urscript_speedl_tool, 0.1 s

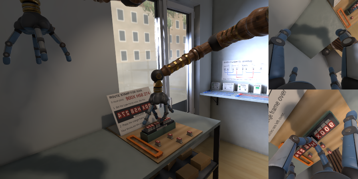R 142 368 887, 1 100 -1, 61 -1 -79, 23, tips 0 -22 179, 136 0 166, 0 21 179, -136 0 166. L -394 -50 607, 0 100 0, 78 0 62, 195, tips 0 110 179, 110 0 179, 0 -110 179, -110 0 179. Base. Camera 483, -1 18 98, 100 8 0

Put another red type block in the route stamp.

speedl(in_tool([0.000, 0.004, 0.043, 0.00, 0.00, 0.00]), a=5) # right
rq_move(230) # right
set_thumb([0.000, 0.000, 0.000]) # right
set_index([0.000, 0.000, 0.000]) # right
set_middle([0.000, 0.000, 0.000]) # right
set_ring([0.000, 0.000, 0.000]) # right
speedl(in_tool([-0.003, 0.005, -0.003, 0.00, 0.00, 0.00]), a=5) # left
rq_move(0) # left
set_thumb([0.000, 0.000, 0.000]) # left
set_index([0.000, 0.000, 0.000]) # left
set_middle([0.000, 0.000, 0.000]) # left
set_ring([0.000, 0.000, 0.000]) # left
set_base([0.000, 0.000, 0.00])
